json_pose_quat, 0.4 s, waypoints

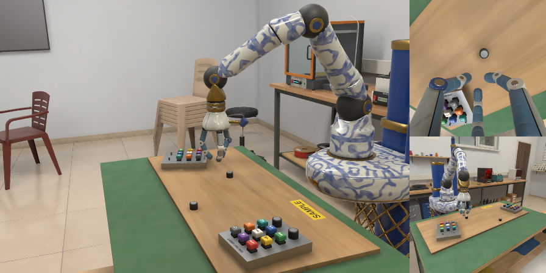R 523 -63 78, 1 -2 -100, 90 44 0, 28, tips 0 -22 146, 19 11 146, -19 11 146. Base. Camera 892 1092 462, -27 -93 -25, -96 28 -4
{"arm": {"position": [0.523, -0.063, 0.078], "rotation": [0.006, 0.531, 0.847, -0.006], "gripper": 0.028, "thumb": [0.000, -0.022, 0.146], "index": [0.019, 0.011, 0.146], "middle": [-0.019, 0.011, 0.146]}, "base": [0.000, 0.000, 0.000]}

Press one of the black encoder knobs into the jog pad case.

{"arm": {"position": [0.494, -0.026, 0.058], "rotation": [0.005, 0.532, 0.847, -0.002], "thumb": [0.000, -0.023, 0.146]}}
